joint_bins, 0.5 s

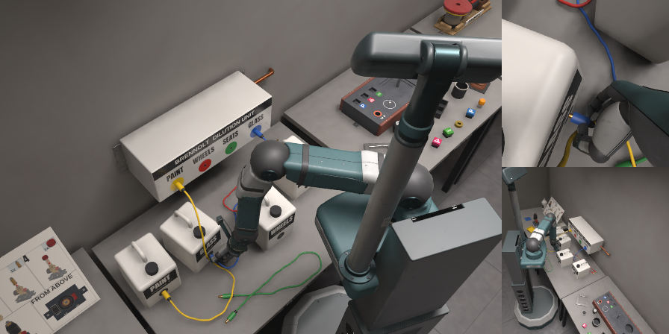R joints -67 75 101 -15 144, 251 470 37, -5 80 -60, 27 -57 -78, 3, tips 17 34 107, 18 58 108, 6 45 63. Torso joints 824. Base. Camera -454 564 1469, 58 -18 -79, -30 -95 0

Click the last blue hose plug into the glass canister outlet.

127 125 133 126 128 0 128 128 128 128 128 128 128 128 128 128 128 128 128
